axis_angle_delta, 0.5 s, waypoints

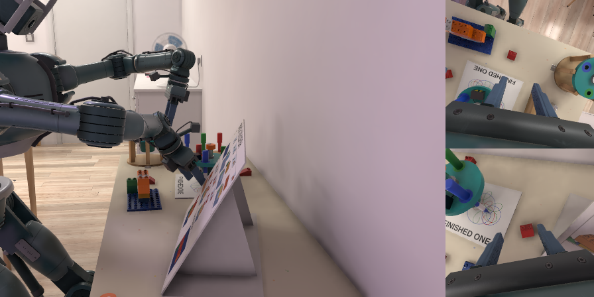R 517 65 80, 48 36 -80, 59 -80 0, 66. L 414 310 201, -25 -6 -97, -25 97 0, 48. Base. Camera 574 -1157 473, 1 97 -24, 100 -1 2

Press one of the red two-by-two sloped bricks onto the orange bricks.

right position: 0.2 0.1 -0.8; rotation: 0.06 0.00 -1.00 1.5
left position: 0.0 0.0 0.0
